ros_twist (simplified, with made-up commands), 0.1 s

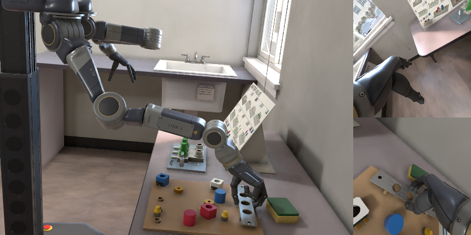R 651 -445 27, 0 0 -100, 98 -18 0, 36, tips 15 21 124, 24 72 125, 6 73 125, -10 40 62, -21 39 56. L 244 437 206, 0 0 -100, -100 0 0, 96, tips 15 12 123, 21 -106 124, 4 -106 125, -13 -107 122, -28 -104 102. Base. Camera 305 -1387 556, 12 95 -28, 99 -10 8

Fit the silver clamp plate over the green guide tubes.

right_twist: {linear: {x: 0.000, y: 0.000, z: 0.000}, angular: {x: 0.00, y: 0.00, z: 0.00}}
right_gripper: {position: 0.021}
right_thumb: {thumb_x: 0.000, thumb_y: 0.000, thumb_z: 0.000}
right_index: {index_x: 0.000, index_y: 0.000, index_z: 0.000}
right_middle: {middle_x: 0.000, middle_y: 0.000, middle_z: 0.000}
right_ring: {ring_x: 0.000, ring_y: 0.000, ring_z: 0.000}
right_little: {little_x: 0.000, little_y: 0.000, little_z: 0.000}
left_twist: {linear: {x: 0.000, y: 0.000, z: 0.000}, angular: {x: 0.00, y: 0.00, z: 0.00}}
left_gripper: {position: 0.096}
left_thumb: {thumb_x: 0.000, thumb_y: 0.000, thumb_z: 0.000}
left_index: {index_x: 0.000, index_y: 0.000, index_z: 0.000}
left_middle: {middle_x: 0.000, middle_y: 0.000, middle_z: 0.000}
left_ring: {ring_x: 0.000, ring_y: 0.000, ring_z: 0.000}
left_little: {little_x: 0.000, little_y: 0.000, little_z: 0.000}
cmd_vel: {linear: {x: 0.000, y: 0.000}, angular: {z: 0.00}}
